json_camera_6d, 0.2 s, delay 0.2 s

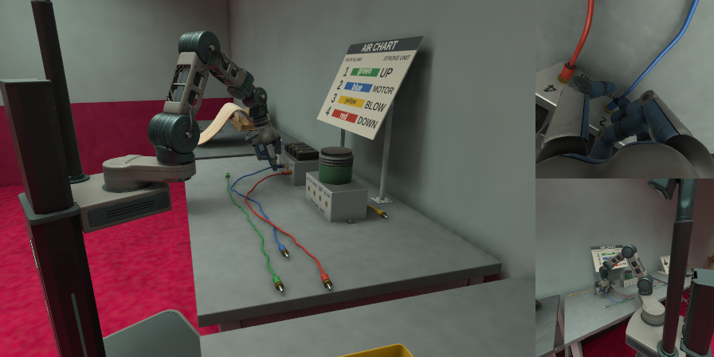R 19 -56 1370, 25 91 34, -19 -30 94, 13, tips 0 -34 158, -16 0 128, 0 -2 148, 23 0 97. Base. Camera 420, -1 -95 -31
{"arm": {"position": [0.019, -0.056, 1.370], "rotation": [-0.948, 0.303, -0.098, -0.192, -0.298, 0.935], "gripper": 0.013, "thumb": [0.000, -0.034, 0.158], "index": [-0.016, 0.000, 0.128], "middle": [0.000, -0.002, 0.148], "ring": [0.023, 0.000, 0.097]}, "base": [0.000, 0.000, 0.000]}

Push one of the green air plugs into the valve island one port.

{"arm": {"position": [0.000, -0.083, 1.357], "rotation": [-0.901, 0.351, -0.256, -0.351, -0.240, 0.905], "gripper": 0.011, "thumb": [0.000, -0.034, 0.158], "index": [-0.018, 0.000, 0.125], "middle": [0.000, -0.005, 0.146], "ring": [0.023, 0.000, 0.098]}, "base": [0.000, 0.000, 0.001]}
